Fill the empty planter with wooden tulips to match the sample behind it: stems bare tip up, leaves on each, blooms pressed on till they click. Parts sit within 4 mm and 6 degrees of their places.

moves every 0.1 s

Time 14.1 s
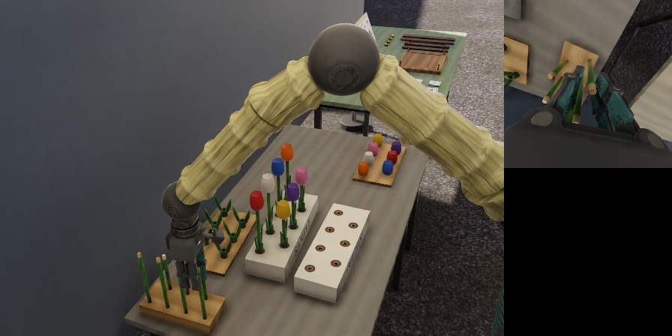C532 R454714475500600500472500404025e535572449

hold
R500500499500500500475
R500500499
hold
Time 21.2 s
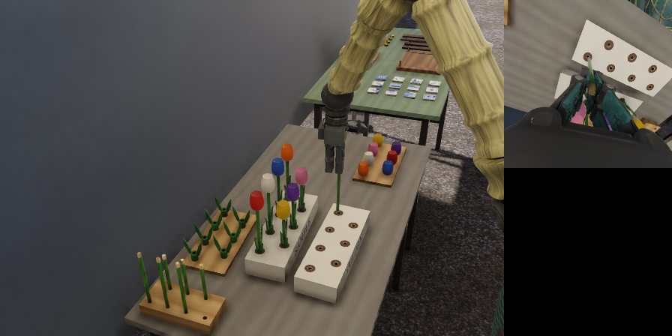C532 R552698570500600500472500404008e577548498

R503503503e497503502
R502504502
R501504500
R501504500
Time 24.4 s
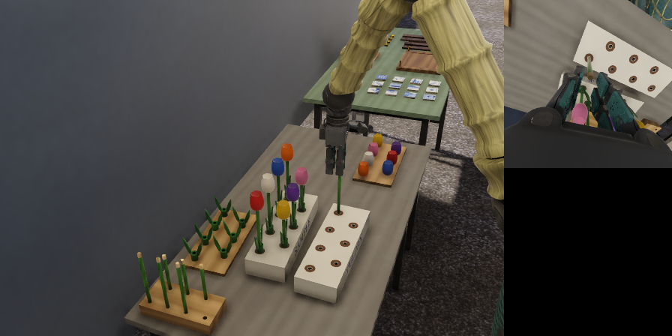C532 R553697571499600500472500404024e577549499

R493464494e500488469
R483469486e497490468
R473475477e493493467
R465481471e488496466
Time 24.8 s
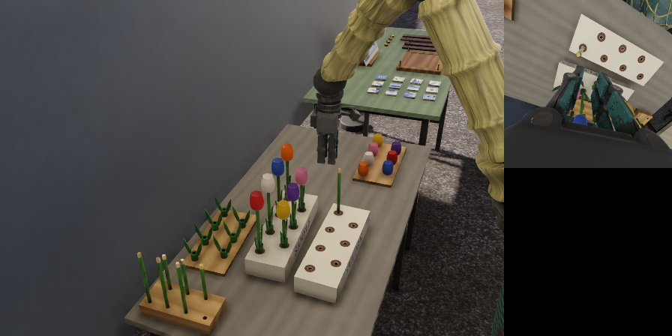C532 R544685564500600500472500404024e576544485

R461486467e486499466
R459490466e485502467
R458492465e485503468
R457494464
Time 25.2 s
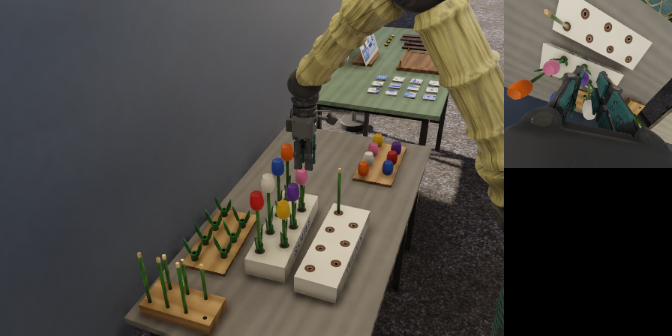C532 R526680549500600500472500404024e569545470

R457496464
R458497465
R458498465
R457498465e483510472
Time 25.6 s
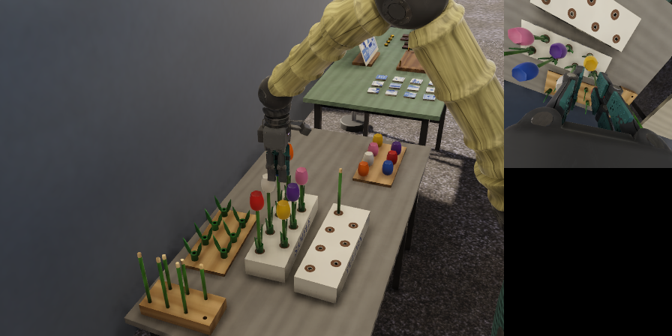C532 R507679534500600500472500404024e562548457

R458499465e482512472
R457500465e484512475
R458500465e486512478
R458500465
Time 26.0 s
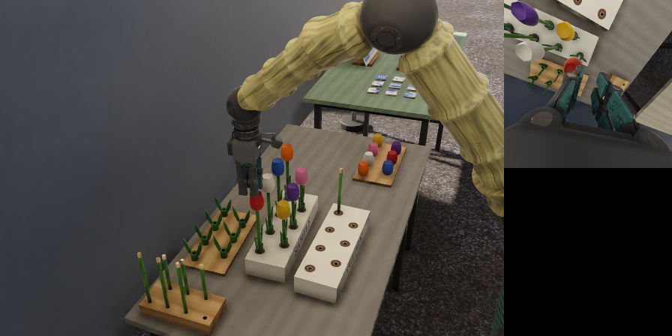C532 R488679519500600500472500404024e554553445

R458501465
R457501465
R458502465
R458504465e483518480
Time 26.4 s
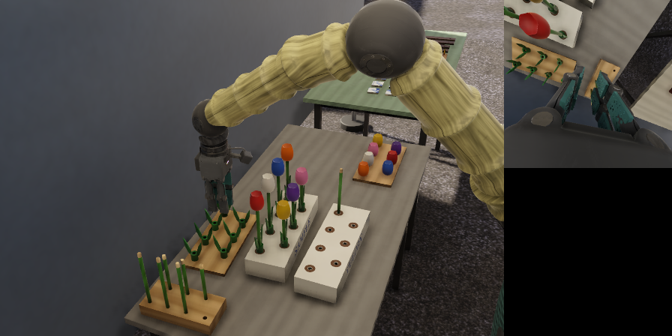C532 R472680505500600500472500404024e548560437

R458506466
R459507467
R462508469
R467511472
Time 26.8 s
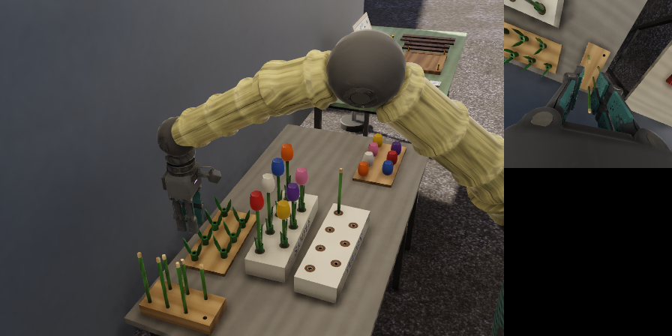C532 R452684490500600500472500404024e540568430

R472513476e485520489
R477514481e486519491
R481516485e488516495
R487519490e489513499
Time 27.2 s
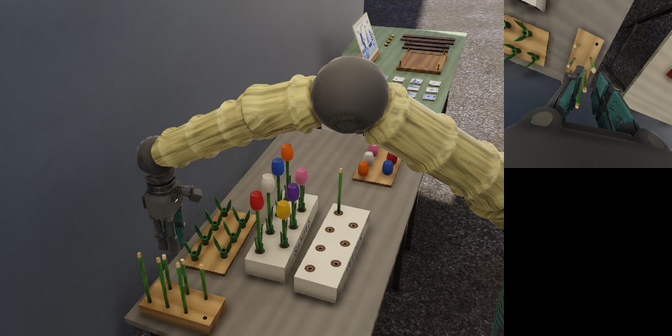C532 R442690482500600500472500404024e534577426

R493521494
R498519497
R499512499
R500505500
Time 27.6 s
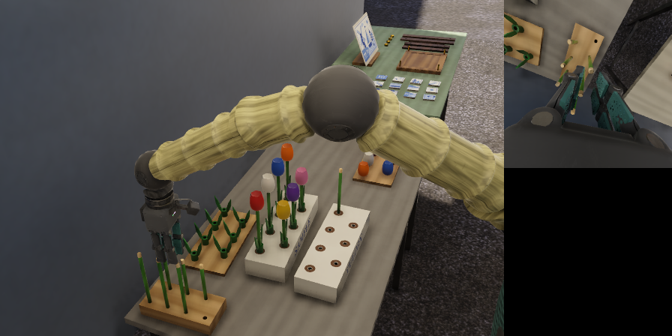C532 R441697481500600500472500404024e531580427

R501502500
hold
hold
hold
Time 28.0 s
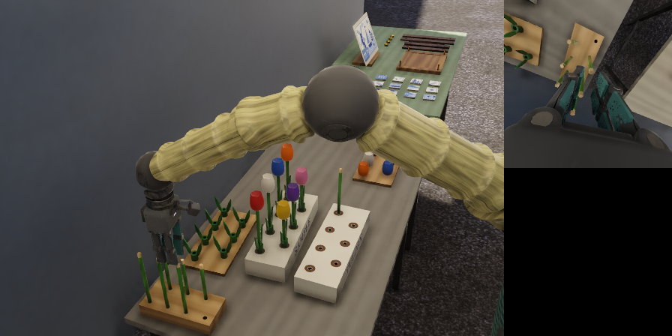C532 R441698481500600500472500404024e531581427

hold
hold
hold
hold
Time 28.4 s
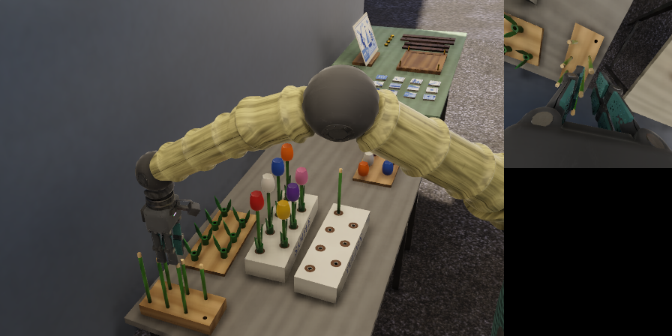C532 R441698481500600500472500404024e531581427

hold
R500506500
R500513499
R499522499
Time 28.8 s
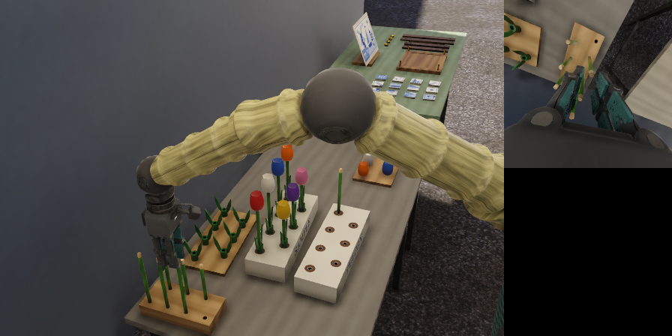C532 R441702481500600500472500404024e530582427

R499527499
R500527499
R501523500e492513499
R501515500e494510498
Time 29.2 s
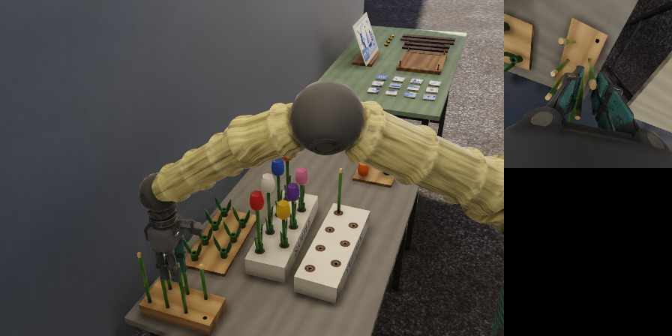C532 R441713481500600500472500404024e526587428

R500509499e496506500
R500504500e498502501
Re500501500
hold
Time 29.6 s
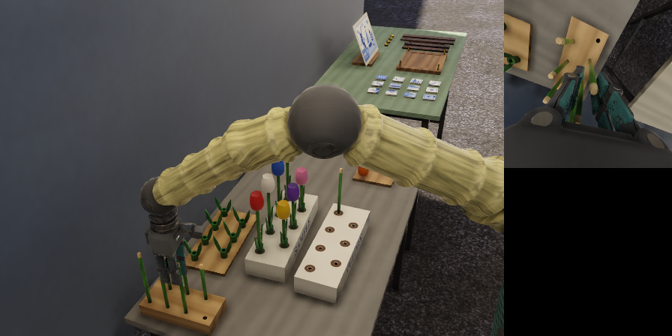C532 R441715481500600500472500404024e525589428

R501499499500500500475
hold
hold
hold
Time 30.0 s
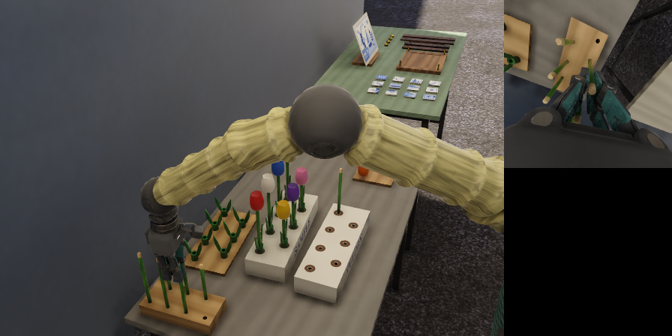C532 R441714480500600500472500404008e525589428

hold
hold
R500500500
hold
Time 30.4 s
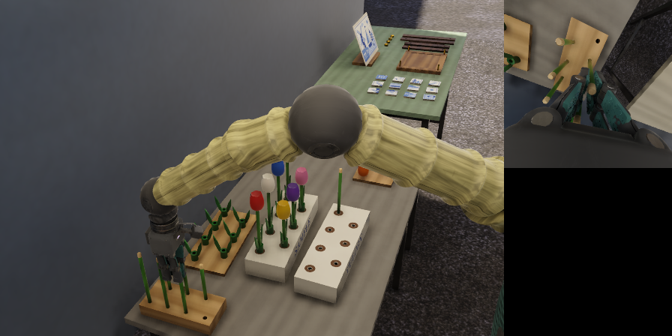C532 R441714480500600500472500404008e525589428

R500497500
R500489500
R500480499
R500471499
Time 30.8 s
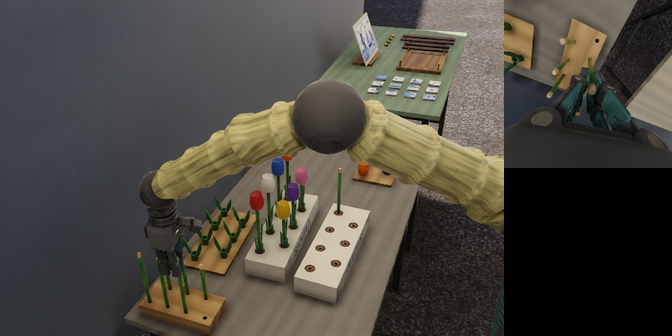C532 R441709480500600500472500404008e527586428

R502463501
R504454503
R508449505e518477495
R513448508
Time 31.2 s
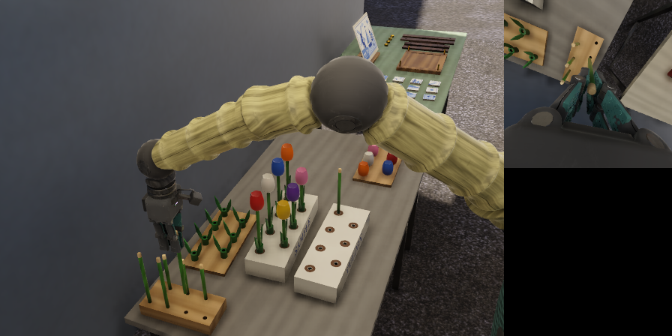C532 R443688482499600500472500404008e534577426

R518451512
R523455516
R528460520
R533465523e523477503
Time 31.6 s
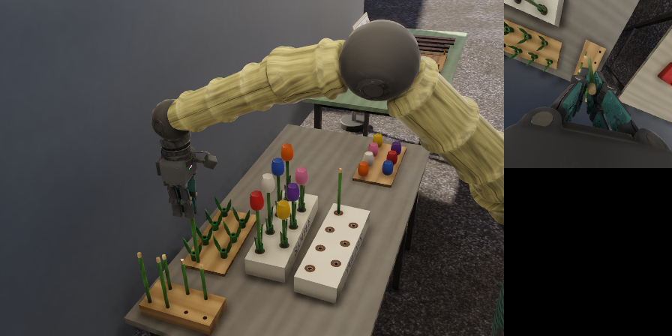C532 R454670490499600500472500404008e544565428

R536470524
R539475526
R541479528
R542483530
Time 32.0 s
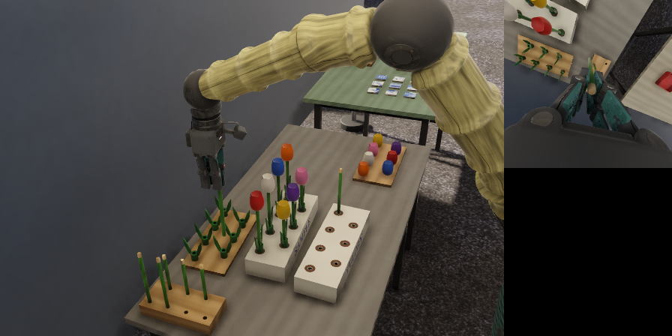C532 R469660500499600500472500404008e555555431

R542487530e521483509
R543490529e519485508
R543492529
R544494530
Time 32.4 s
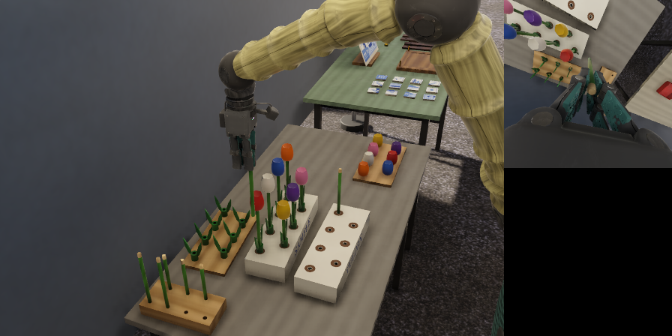C532 R490655514499600500472500404008e565547436

R545497531
R544500531e517489514
R543502530
R543505529
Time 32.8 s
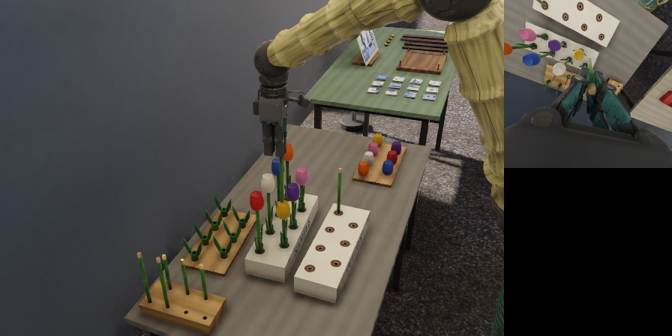C532 R509655527499600499472499404008e574541443

R543510530
R542515529
R539522527e506497523
R535527524
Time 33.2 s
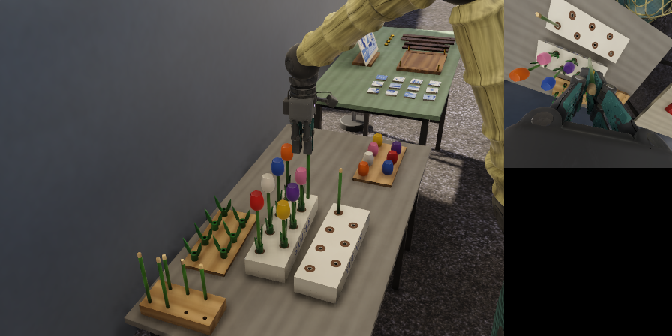C532 R526662538499600499472499404008e580538454

R530533521
R526539518
R520544514
R514548509
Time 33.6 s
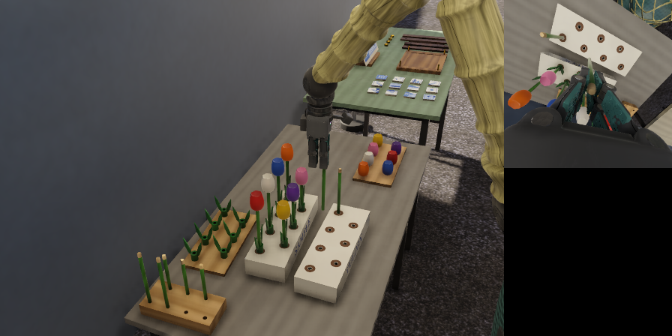C532 R538681547500600499472499404008e579539468

R509545505e483513528
R504537502e483513521
R502527500e488510517
R501518499e493506512
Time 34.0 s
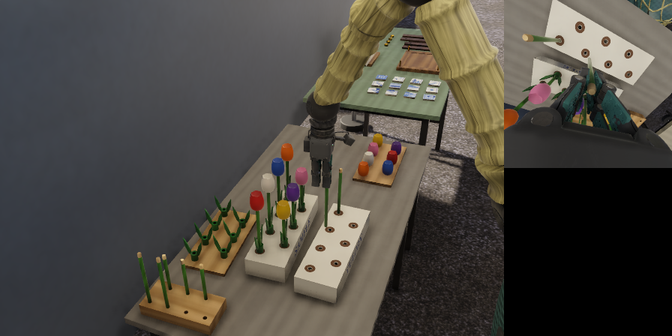C532 R540696548500600500472500404008e572545479

R500509499e497503507
R500503499e499501503
hold
hold
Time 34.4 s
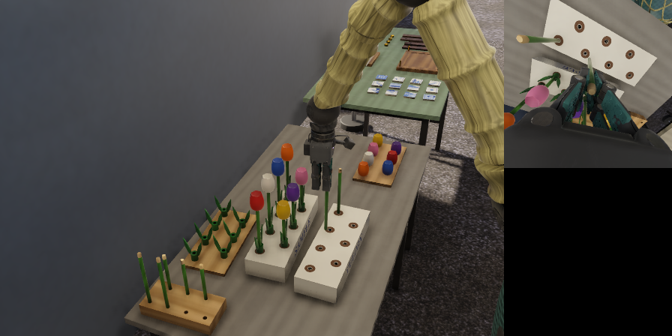C532 R540698548500600500472500404008e571546481

hold
hold
hold
hold
